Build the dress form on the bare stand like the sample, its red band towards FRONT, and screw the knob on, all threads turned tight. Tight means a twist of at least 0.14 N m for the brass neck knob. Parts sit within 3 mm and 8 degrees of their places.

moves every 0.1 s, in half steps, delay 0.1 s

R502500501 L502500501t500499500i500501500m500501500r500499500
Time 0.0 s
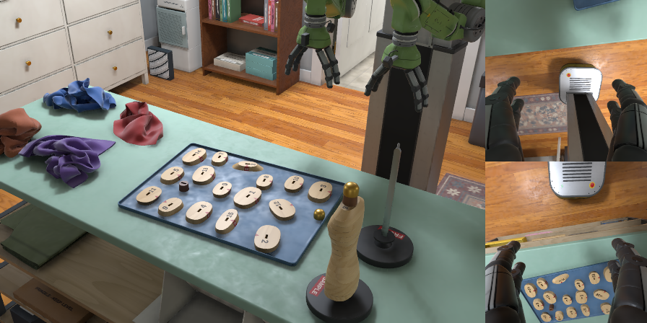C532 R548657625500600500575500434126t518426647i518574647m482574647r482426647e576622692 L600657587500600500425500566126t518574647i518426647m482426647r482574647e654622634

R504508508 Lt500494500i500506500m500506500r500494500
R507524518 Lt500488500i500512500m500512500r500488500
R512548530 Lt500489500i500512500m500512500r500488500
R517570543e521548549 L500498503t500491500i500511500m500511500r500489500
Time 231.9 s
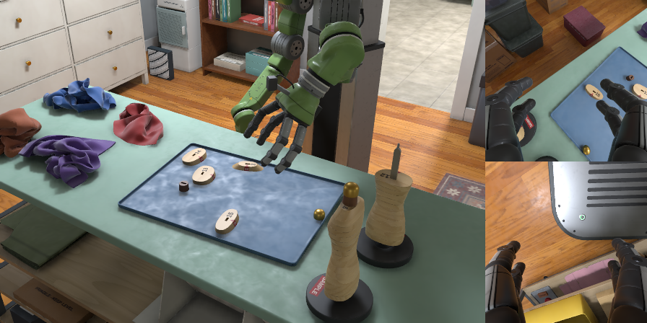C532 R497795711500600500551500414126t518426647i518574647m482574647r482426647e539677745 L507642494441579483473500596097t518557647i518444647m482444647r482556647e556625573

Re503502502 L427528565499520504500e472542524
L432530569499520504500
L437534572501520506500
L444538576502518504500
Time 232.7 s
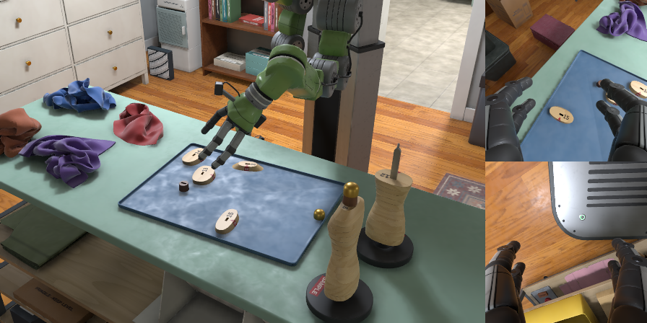C532 R497795711500600500551500414126t518426647i518574647m482574647r482426647e540678745 L479659526434575500501500600097t518557647i518444647m482444647r482556647e546643589

L470548585502516504500
L474552586502516504500
L477554586502516504500
L481556584502516504500
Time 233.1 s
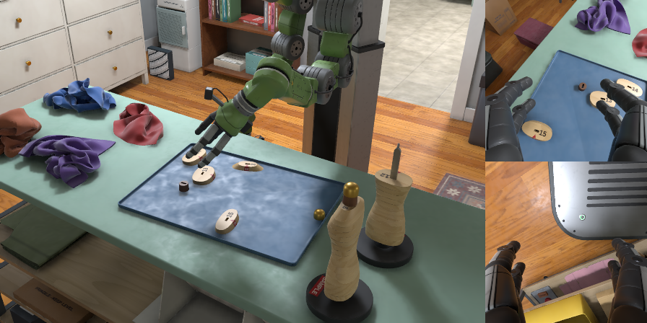C532 R497795711500600500551500414126t518426647i518574647m482574647r482426647e540678745 L472670544433573508512501599097t518557647i518444647m482444647r482556647e546654600

L487558583502516504500
L490560585502516504500
L492562582502516501500
L495560569502514501500
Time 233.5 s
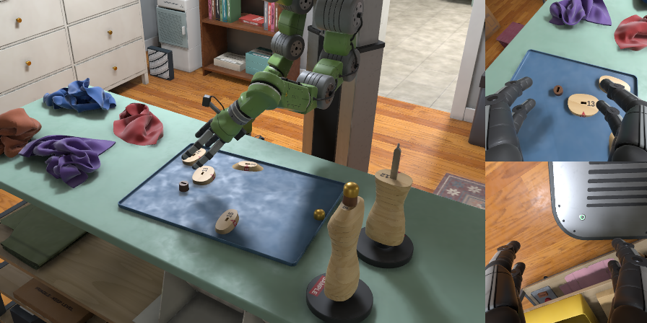C532 R497795711500600500551500414126t518426647i518574647m482574647r482426647e540678745 L469683563432572516523500597097t518557647i518444647m482444647r482556647e549663613

L498552552502510501500
L500540533502506501500
L501528516
L501516506
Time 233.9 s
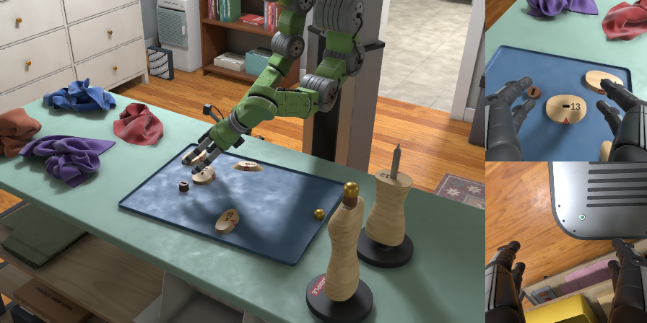C532 R497795711500600500551500414126t518426647i518574647m482574647r482426647e540678745 L468693573433571521530500596097t518557647i518444647m482444647r482556647e552669621

L500506503
hold
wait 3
L503498500
hold
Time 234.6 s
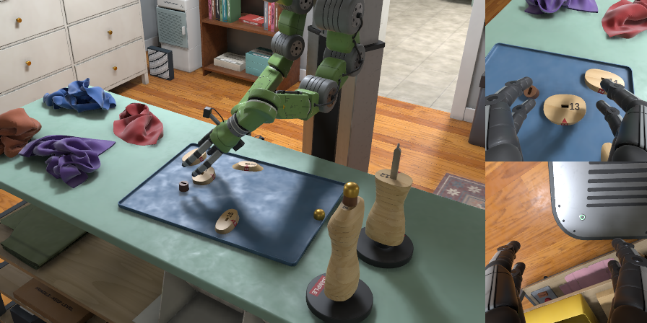C532 R497795711500600500551500414126t518426647i518574647m482574647r482426647e540678745 L468695573433571521530500595097t518557647i518444647m482444647r482556647e553670621

L501500498
hold
hold
hold
L500512503t500497500i500501500m500501500r500498500e502494504
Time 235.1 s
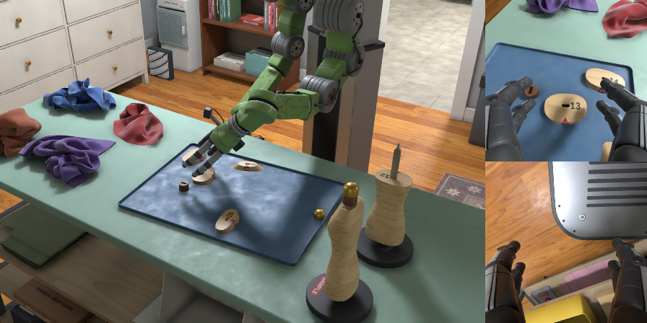C532 R497795711500600500551500414126t518426647i518574647m482574647r482426647e540678745 L468695573433571521530500595097t518557647i518444647m482444647r482556647e553670621

L500524503t500493501i500508501m500507501r500491501
L500530503t500498500i500501500m500501500r500498500
L502528501t500495500i500507500m500507500r500492500
L500520500t500503499i500498499m500498499r500503499
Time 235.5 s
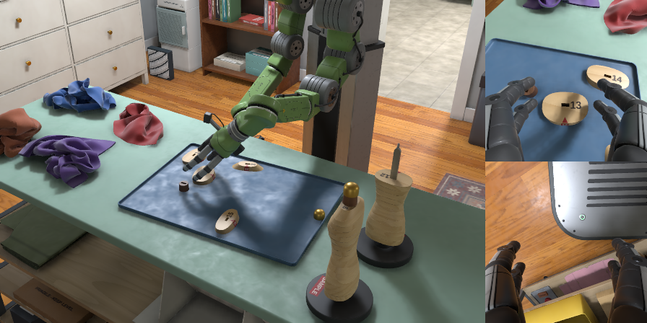C532 R497795711500600500551500414126t518426647i518574647m482574647r482426647e539677745 L468699573433571521530500595088t518552647i518448647m482448648r482551647e553670622

L500514500
L502508501t500503500r500505500
L502504501t500501500
L502502501502500501500
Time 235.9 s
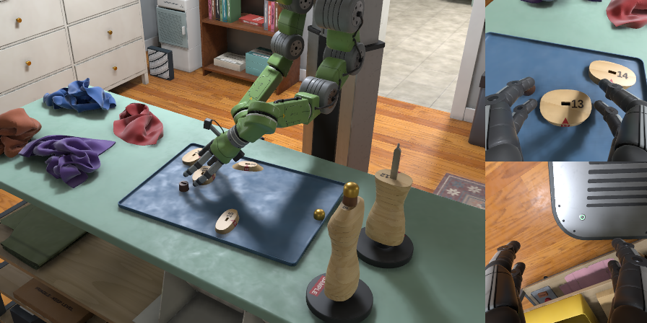C532 R497795711500600500551500414126t518426647i518574647m482574647r482426647e539677745 L468703573433571521530500595092t518554646i518447647m482447647r482553646e553672622

hold
hold
hold
Lm500511501r500489501
hold
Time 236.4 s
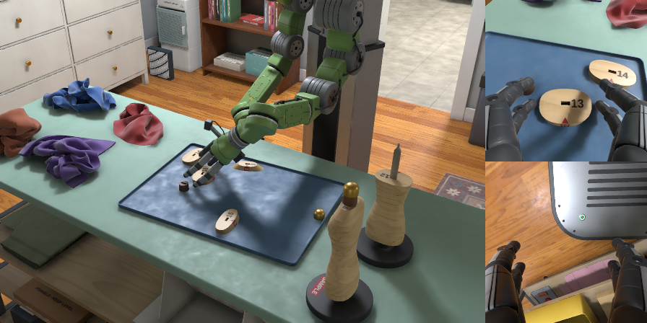C532 R497795711500600500551500414126t518426647i518574647m482574647r482426647e539677745 L468703573432570522530499595093t518554647i518446647m482446647r482554647e553672622

Lm500511500r500489500
Lm500511500r500489500
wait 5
L502478501
L504454498
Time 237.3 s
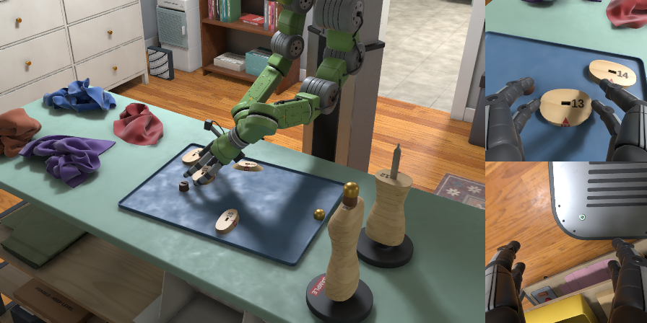C532 R497795711500600500551500414126t518426647i518574647m482574647r482426647e539677745 L468703573432571522530499595093t518555646i518446647m482453647r482547647e553672622

L521436486499494502500
L541422473500486500500
L555420464500482500500
L562426459500482500500
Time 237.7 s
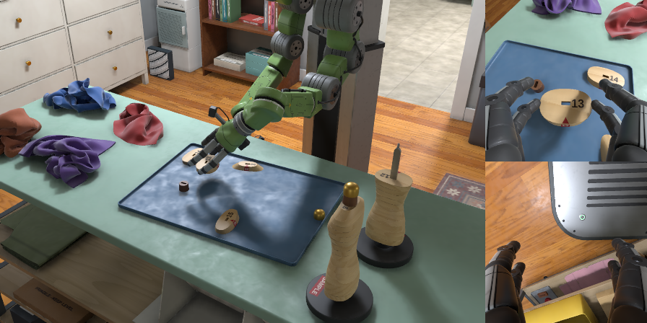C532 R497795711500600500551500414126t518426647i518574647m482574647r482426647e539677745 L473690570431570518525500597093t518555646i518446647m482453647r482547647e555667622

L563428458500480500500
L564430456501480498500
L564434456501480498500
L565434454498478499500
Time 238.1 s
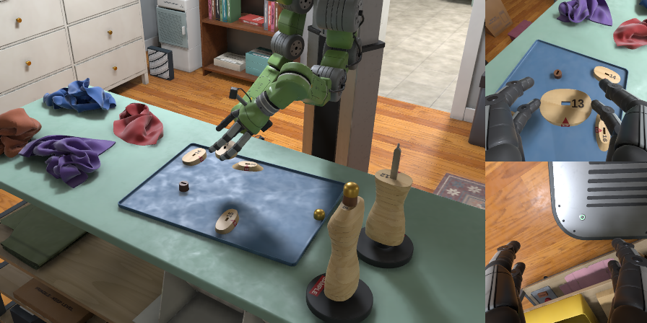C532 R498795711500600500551500414126t518426647i518574647m482574647r482426647e539677745 L486675560429570507510500600093t518555646i518446647m482453647r482547647e558661621

L565434454498478499500
L567436453500478500500
L569438452500478500500
L569440452500478500500
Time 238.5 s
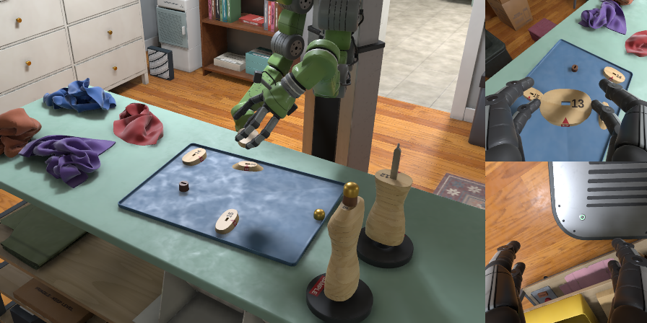C532 R498795711500600500551500414126t518426647i518574647m482574647r482426647e539677745 L501660549429570495493500600093t518555646i518446647m482453647r482547647e561657616

L571442451501476498500
L571446451501476498500
L573448451498476499500
L573450451498474499500
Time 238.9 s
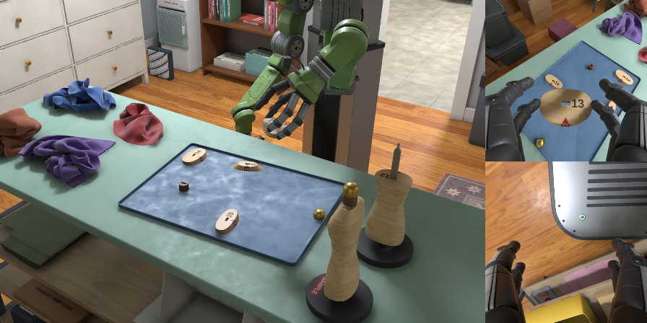C532 R498795711500600500551500414126t518426647i518574647m482574647r482426647e539677745 L517648538431571483475499597093t518555646i518446647m482453647r482547647e564652608

L573452451498474499500
L577456449498474499500
L579462447498474499500
L579464447498472499500
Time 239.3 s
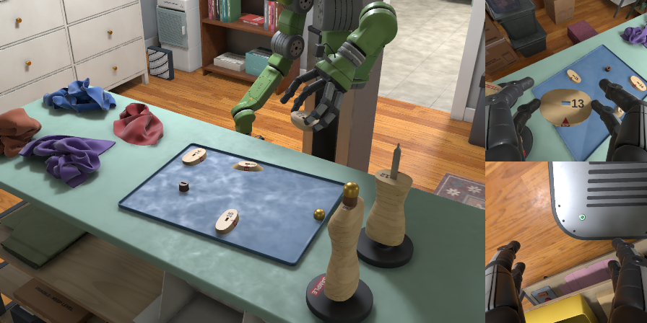C532 R498795711500600500551500414126t518426647i518574647m482574647r482426647e539677745 L533638526436571470457499591093t518555646i518446646m482453647r482547647e570645602

L580468445498472499500
L580472445499472502500
L581478444497472500500
L582484442498470499500
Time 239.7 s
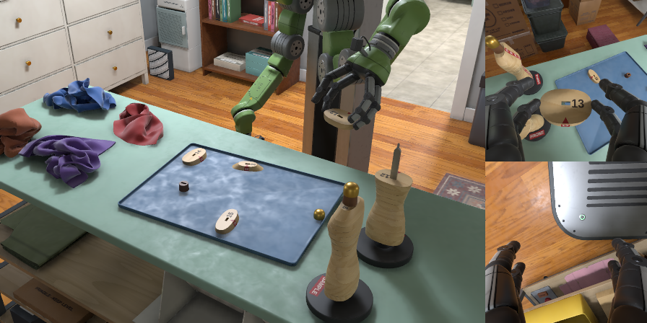C532 R498795711500600500551500414126t518426647i518574647m482574647r482426647e539677745 L551631513443571458440499580093t518555646i518446646m482453647r482547647e576638595

L584490443498470499500
L580496445498472499500
L564506456498476499500
L547514468498482499500
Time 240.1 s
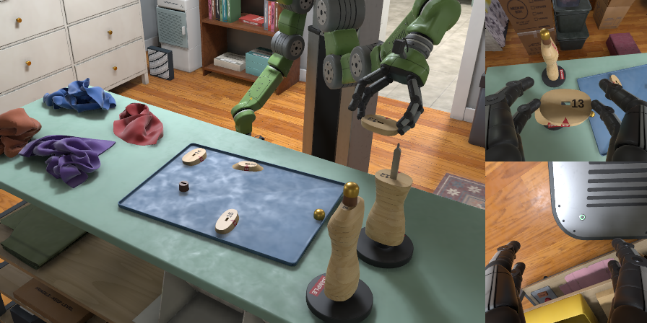C532 R498795711500600500551500414126t518426647i518574647m482574647r482426647e539677745 L570629500453571448425499566093t518555646i518446646m482453647r482547647e583634589

L526518482496490499500
L509516495496494499500
L502510501
L499502502
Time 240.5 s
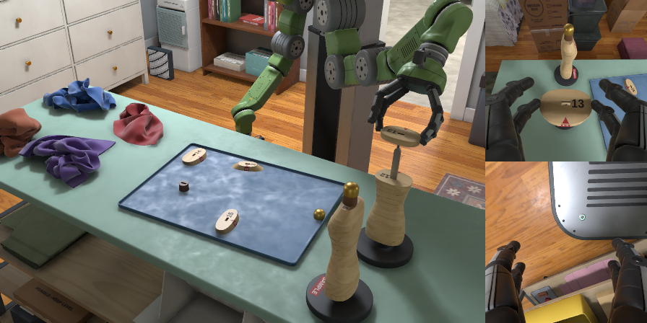C532 R498795711500600500551500414126t518426647i518574647m482574647r482426647e539677745 L577632495458571443419500559093t518555646i518446646m482453647r482547647e585636588

hold
hold
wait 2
L498498503
hold
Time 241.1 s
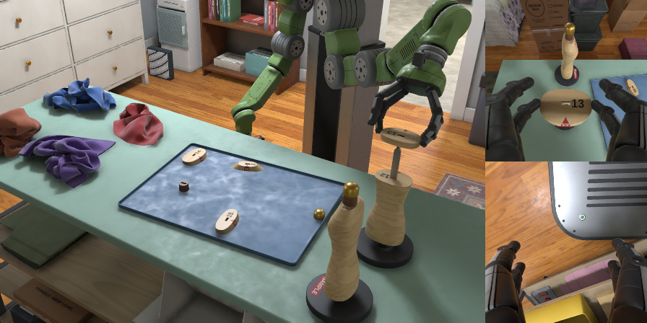C532 R498795711500600500551500414126t518426647i518574647m482574647r482426647e539677745 L577633495458571443419500559093t518555646i518446646m482453647r482547647e585637588

L498498503
hold
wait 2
L500502503
L500504503
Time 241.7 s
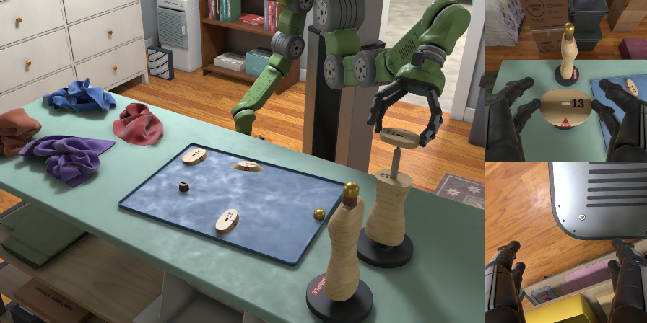C532 R498795711500600500551500414126t518426647i518574647m482574647r482426647e539677745 L577633495458570442419500559093t518555646i518446646m482453647r482547647e585637588

L500504503
L500504503
L500504503
L499502502
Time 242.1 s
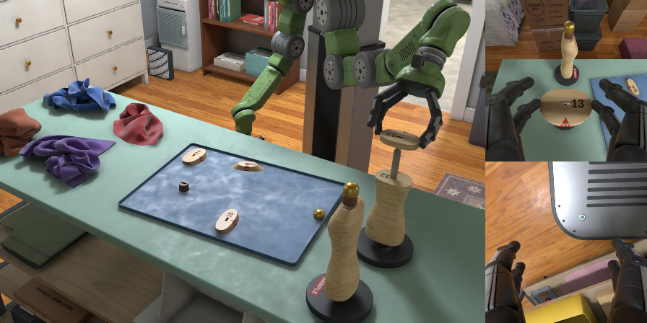C532 R498795711500600500551500414126t518426647i518574647m482574647r482426647e539677745 L577634495459571442419500559093t518555646i518446646m482453647r482547647e585638588

L499500502
hold
hold
L499502504
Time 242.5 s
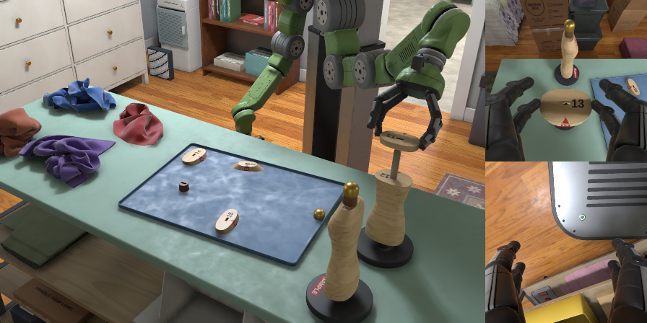C532 R498795711500600500551500414126t518426647i518574647m482574647r482426647e539677745 L577635495459571443419500559093t518555646i518446646m482453647r482547647e584638589

L498506503
L499510502
L499514502
L500516503
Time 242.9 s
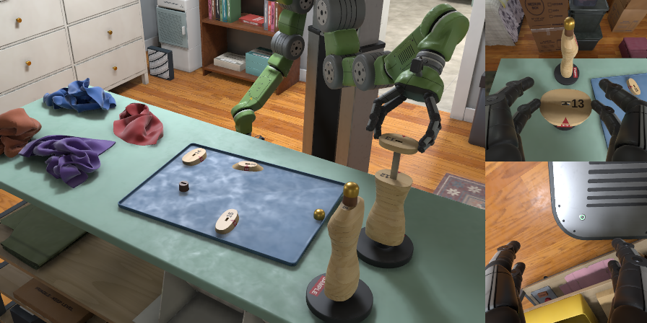C532 R498795711500600500551500414126t518426647i518574647m482574647r482426647e539677745 L577637495458570442419500559093t518555646i518446646m482453647r482547647e584639589

L500516503
L500524503
L499534502
L499548502
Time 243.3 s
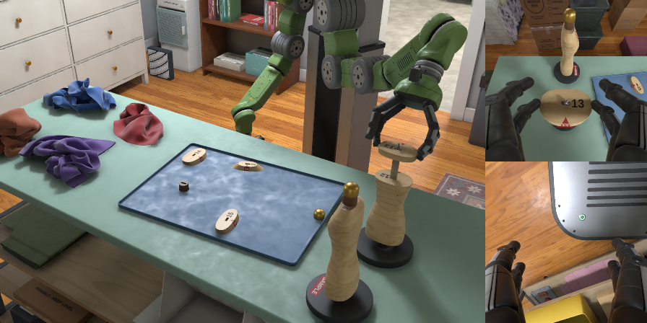C532 R498795711500600500551500414126t518426647i518574647m482574647r482426647e539677745 L577642495459571442419500559093t518555646i518446646m482453647r482547647e584642590

L499560502
L500552503
L500534503
L500518503
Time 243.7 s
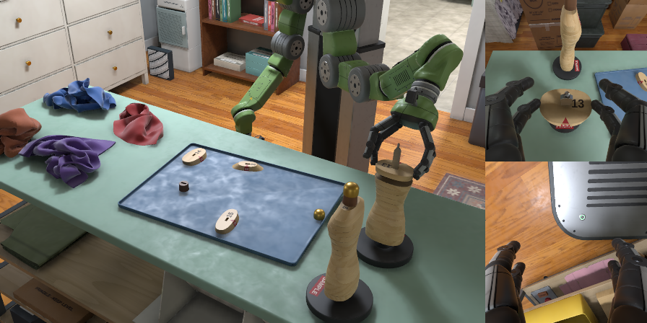C532 R498795711500600500551500414126t518426647i518574647m482574647r482426647e539677745 L577653495458570442419500559093t518555646i518446646m482453647r482547647e583650593

L499508502
L499502502
L499502502
hold
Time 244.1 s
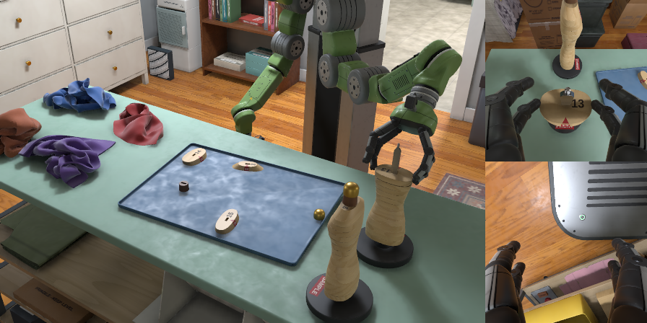C532 R498795711500600500551500414126t518426647i518574647m482574647r482426647e539677745 L577655495458571443419500559093t518555646i518446646m482453647r482547647e583651594

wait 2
Lm500505500r500495500
Lm500500501r500500501
Lt500501500i500499500m500499500r500501500
Lt500502500i500498500m500499500r500502500
Lt500503500i500497500m500498500r500502500
Lt500504500i500496500m500497500r500503500
Lm500496500r500504500
Lt500501500i500499500m500494499r500505499
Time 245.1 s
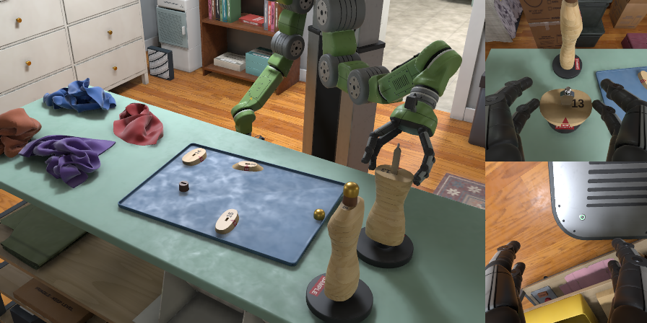C532 R498795711500600500551500414126t518426647i518574647m482574647r482426647e539677745 L577656495458571443419500559099t518558647i518443647m482450648r482550648e583652594

Lt500499500i500501500m500495499r500505499
Lt500498500m500496499
hold
hold
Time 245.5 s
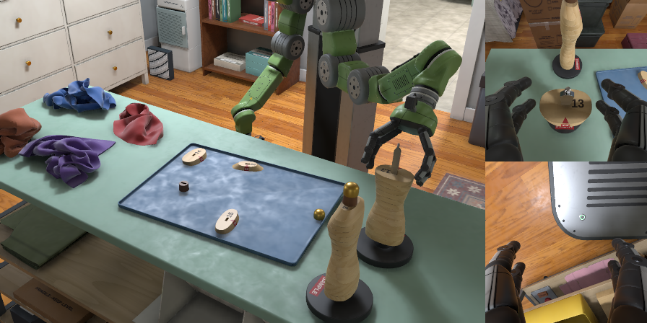C532 R498795711500600500551500414126t518426647i518574647m482574647r482426647e539677745 L577656495458571443419500559099t518557647i518443647m482444647r482556647e583652594

L499496504
L502496507
L507494513
L514490524
L520480543
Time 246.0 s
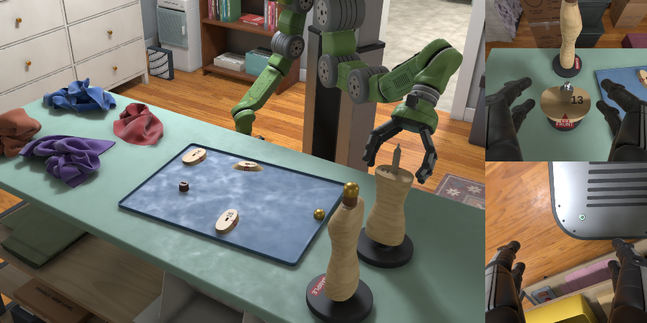C532 R498795711500600500551500414126t518426647i518574647m482574647r482426647e539677745 L578655497458570442419500559099t518557647i518443647m482444647r482556647e583652594

L523472568502502501500
L504474584500508500500e499504544
L468486584499514502500
L441500580500518503500
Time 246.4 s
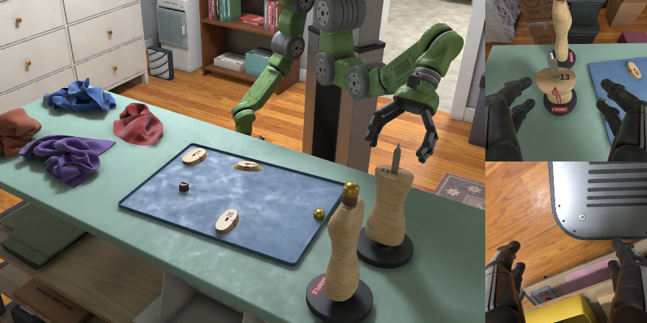C532 R498795711500600500551500414126t518426647i518574647m482574647r482426647e539677745 L580650512457570443421501561098t518557647i518443647m482444647r482556647e584652603

L429506576500522503500
L427508572499528502500
L423510570498530503500
L423512567499530504500
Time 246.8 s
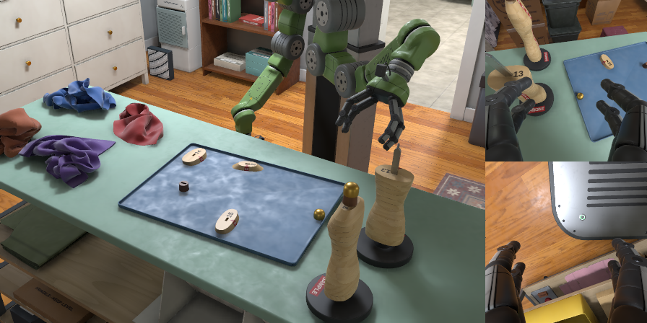C532 R498795711500600500551500414126t518426647i518574647m482574647r482426647e539677745 L565651528447568450432501574098t518557647i518443647m482444647r482556647e578656615

L423516567501532506500
L421518563501534506500
L419520559498536506500
L416526547498540506500
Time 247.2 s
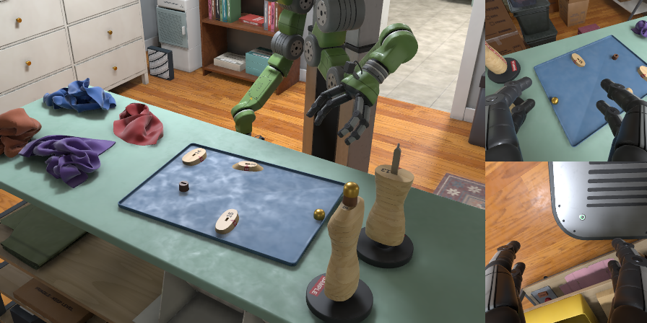C532 R498795711500600500551500414126t518426647i518574647m482574647r482426647e539677745 L548655543435566462451501587098t518557647i518443647m482444647r482556647e573661623

L412530526500542507500
L409532513500542507500
L407532512500542507500
L410532524500538507500
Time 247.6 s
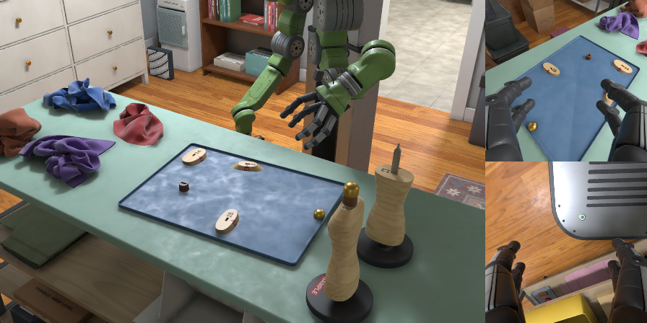C532 R498795711500600500551500414126t518426647i518574647m482574647r482426647e540677745 L528661549423562483479500598098t518557647i518443647m482444647r482556647e570664624

L415530541501532506500
L417530545501530506500
L412532538501532506500
L415532538501530506500
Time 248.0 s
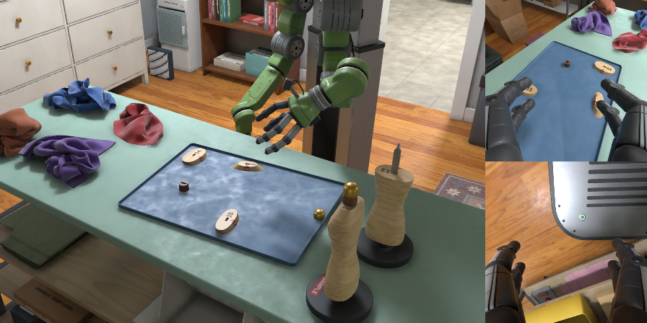C532 R498795711500600500551500414126t518426647i518574647m482574647r482426647e540677745 L509668557419559503504500600098t518557647i518443647m482444647r482556647e566667623

L422530549501528506500
L426530559501528506500
L427530562501528506500
L427532562501528506500
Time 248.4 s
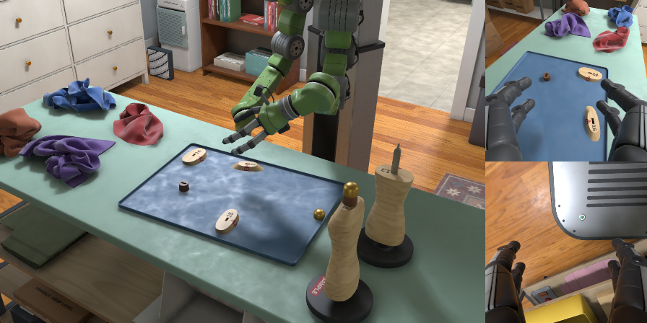C532 R497795711500600500551500414126t518426647i518574647m482574647r482426647e539677745 L492675568420556521526500597098t518557647i518443647m482444647r482556647e562670623

L426532559501528506500
L430534562502526504500
L441534570502526504500
L443534574502526504500
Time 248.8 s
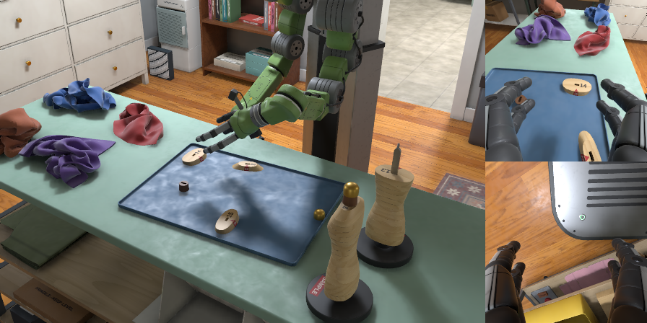C532 R497795711500600500551500414126t518426647i518574647m482574647r482426647e539677745 L477682582425554538545500589098t518557647i518443647m482444647r482556647e558673623

L439534572502526504500
L443534557502524504500
L451534538502520504500
L466528522503514502500
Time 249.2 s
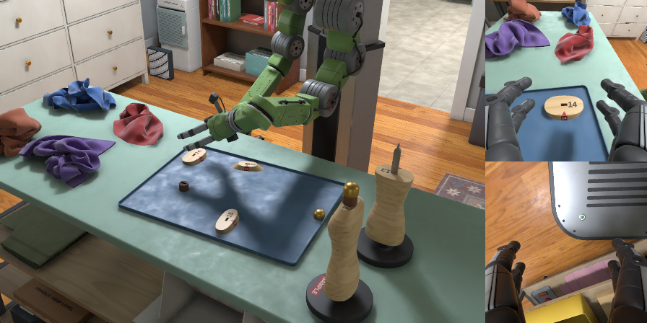C532 R497795711500600500551500414126t518426647i518574647m482574647r482426647e539677745 L465690597432551552561500579098t518557647i518443647m482444647r482556647e554675624

L483522512502506501500
L496514505
L500506503
Le493538492
